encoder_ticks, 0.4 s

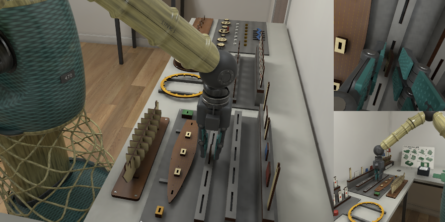R joints 135 9 32 101 -38 -49 119, 730 -19 46, -1 0 -100, 95 30 0, 22. Torso joints 486. Base. Camera 960 -615 591, -43 71 -56, 86 51 -1
3587,2148,2418,3197,1611,1491,3403,22,486,0,0,2048

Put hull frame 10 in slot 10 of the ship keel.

3587,2149,2417,3197,1611,1492,3401,22,486,0,0,2048
